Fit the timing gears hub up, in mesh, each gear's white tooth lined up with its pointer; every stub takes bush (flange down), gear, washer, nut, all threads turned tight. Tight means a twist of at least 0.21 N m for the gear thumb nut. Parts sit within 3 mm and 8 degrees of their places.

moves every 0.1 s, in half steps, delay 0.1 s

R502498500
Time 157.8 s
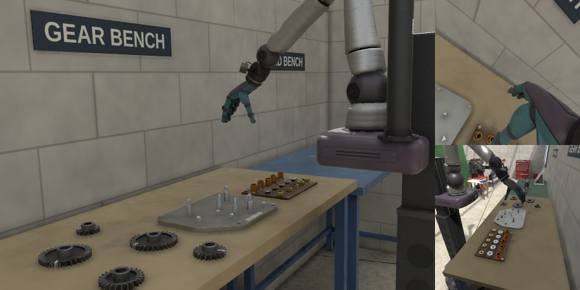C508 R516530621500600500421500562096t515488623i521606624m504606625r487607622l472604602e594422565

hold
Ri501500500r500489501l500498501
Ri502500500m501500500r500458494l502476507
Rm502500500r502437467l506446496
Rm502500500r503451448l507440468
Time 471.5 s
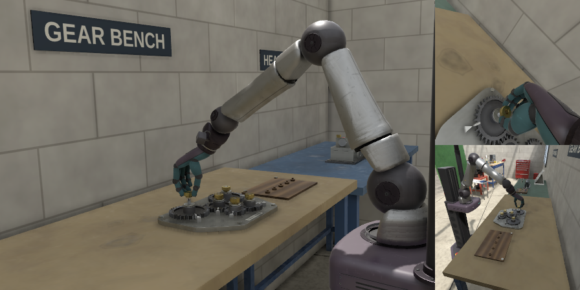C508 R475576557500600501407500538020t515529625i521564625m503563626r488557622l473560609e558479498

R502520500
R502518500500502500500
R502512500500516500500
R502506500500532500500
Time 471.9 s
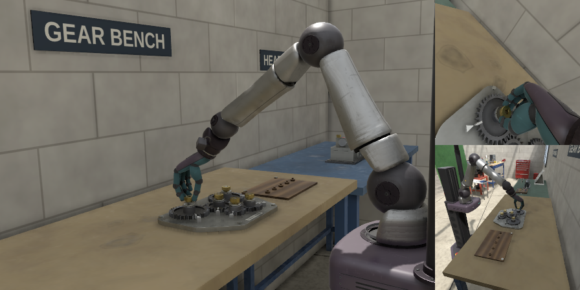C508 R475580557500600501408500539020t515529625i521564625m503563626r488557622l473560609e558480499

R502502500500554500500
R502500500500568502500
R502500500500568502500t500513496
R502498500502558502500t500515496i500492498m501493498
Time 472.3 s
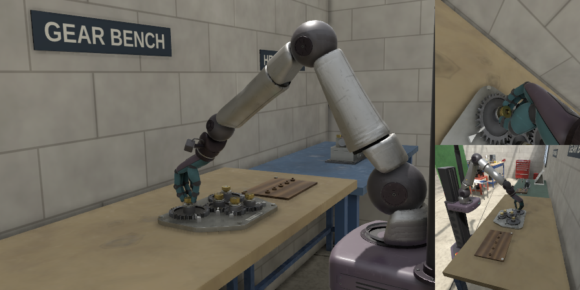C508 R475580557500600500423500564020t515528625i521564625m503563626r488557622l473560609e551480490

R502498500502538500500t501516495i500491497
Rt502517495m501492497
Rt502514496i499493498m500492497
Rt502511497i499494498m500493497
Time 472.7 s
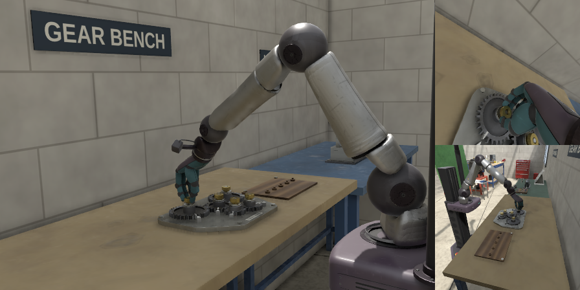C508 R475580557500600501438499579020t514529624i521563625m504564626r488557622l473560609e543483478

hold
Rt502512497
R502500502498500500500t501506498i500497499m500497499
Rt500501500i500500501m500500501
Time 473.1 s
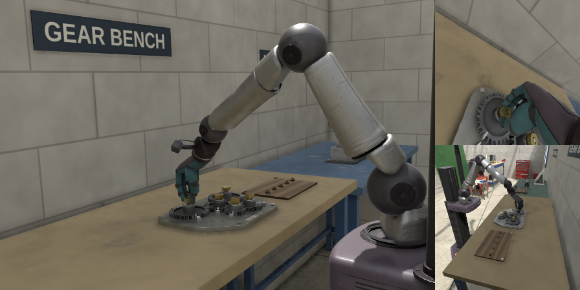C508 R475580557500600501439499579020t515528624i521564625m504564626r488557622l473560609e543483478

Rt500498500i500502500m500502500r500502500l500502500
Rt500496500i500504500m500504500r500505500l500505500
R508500497t500496500i500506500m500507499r500510500l499512500
R513498488i500504500m500505499r500511500l500510500
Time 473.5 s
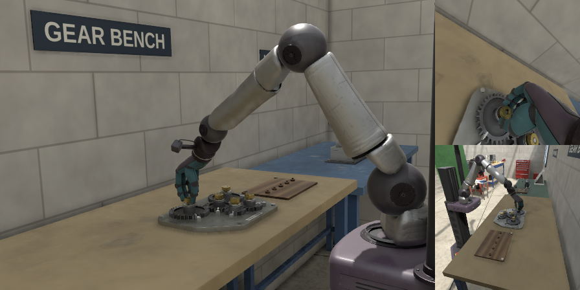C508 R475580557500600500439500579027t514525624i521567625m503567626r488561622l473564609e543483478

R523498493t500499500
R536498512m501500500
R526498531t501501500l500501500
R497500541i499495500
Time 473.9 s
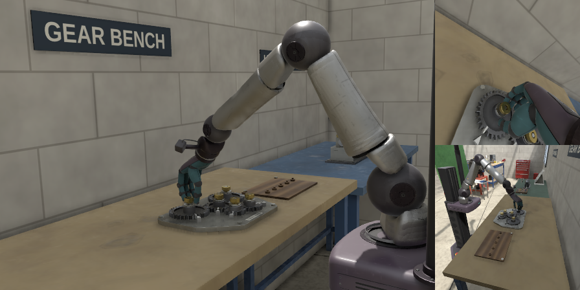C508 R478580557500600500439500579034t514523624i522574626m504571625r488570622l473572609e545482478

R462498523e465524510
R439500491i500499500e454528487
R449498462e468518466
R468498439
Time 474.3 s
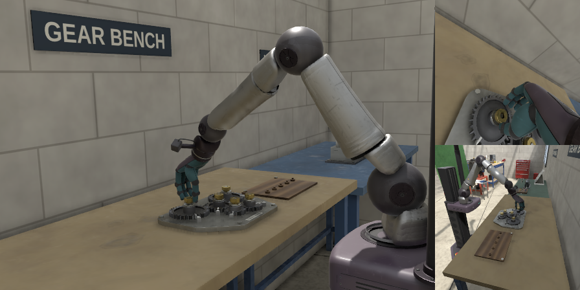C508 R474580560501600500439500579038t509517625i521569626m504570625r488571622l473572609e542484481

R502498447t507510499
R541500475t502504500
R560498511t500501500
R563500541t499499500
